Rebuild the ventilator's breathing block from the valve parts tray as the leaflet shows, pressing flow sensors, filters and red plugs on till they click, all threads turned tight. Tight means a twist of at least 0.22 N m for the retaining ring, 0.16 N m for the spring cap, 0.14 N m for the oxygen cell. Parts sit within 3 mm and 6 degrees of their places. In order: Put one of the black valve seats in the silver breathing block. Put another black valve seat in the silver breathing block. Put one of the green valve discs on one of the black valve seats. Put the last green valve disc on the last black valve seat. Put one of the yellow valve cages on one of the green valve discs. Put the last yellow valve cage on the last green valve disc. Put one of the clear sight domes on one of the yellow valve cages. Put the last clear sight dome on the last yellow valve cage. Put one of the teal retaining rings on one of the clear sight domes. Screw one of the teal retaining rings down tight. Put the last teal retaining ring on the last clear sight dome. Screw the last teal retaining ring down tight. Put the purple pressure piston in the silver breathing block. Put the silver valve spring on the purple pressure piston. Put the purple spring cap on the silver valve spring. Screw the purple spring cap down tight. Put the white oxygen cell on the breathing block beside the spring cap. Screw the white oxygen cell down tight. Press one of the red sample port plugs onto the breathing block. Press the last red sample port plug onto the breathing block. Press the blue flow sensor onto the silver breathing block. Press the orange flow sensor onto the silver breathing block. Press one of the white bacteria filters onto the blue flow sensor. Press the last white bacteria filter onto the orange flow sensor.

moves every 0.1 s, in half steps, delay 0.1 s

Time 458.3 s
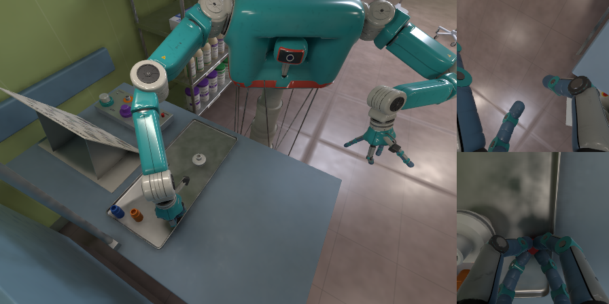C554 R456674315500600500523500403007t500491621i509500622m500512622r488500622e446591381 L625642356529592474427503432035t500525624i596500608m500476623r404500608e678593396

Re509472487
R500496502e508478491
Re510478490
Re515476487
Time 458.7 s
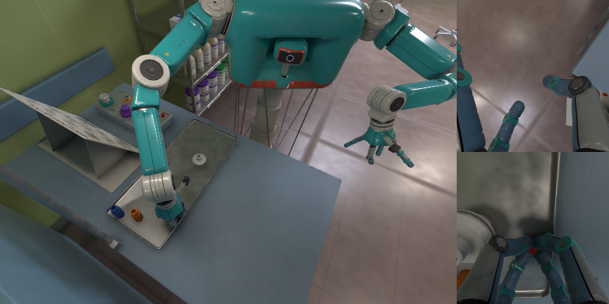C554 R456674315500600500523500403007t500491621i509500622m500511622r488500622e448585379 L625642356529592474427503432035t500525624i596500608m500476623r404500608e678593396

R500498502e515480489
Rm499471478e514480491
hold
hold
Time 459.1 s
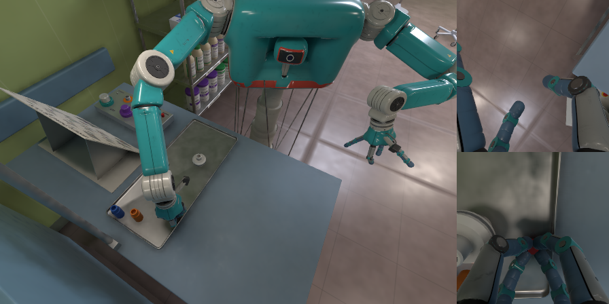C554 R456674315500600500523500403007t500491621i509500622m500511622r488500622e450581377 L625642356529592474427503432035t500525624i596500608m500476623r404500608e678593396

Ri474501481m499471478r529501478
hold
hold
R500466502t500517489i474501481m499471478r529501478
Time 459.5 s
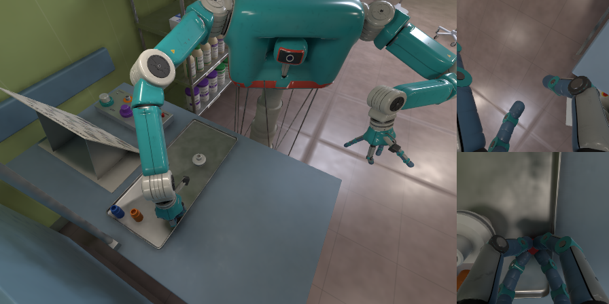C554 R456674315500600500523500403007t500491621i509500622m500511622r488500622e450582377 L625642356529592474427503432035t500525624i596500608m500476623r404500608e678593396

R499436506i474501481m499471478r529501478
R493420525500506500500i474501481m499471478r529501478
R485424552502514500500i474501481m498471478r529501478e450418535
R476442577502520500500i474501481m498471478r529501478e441420549
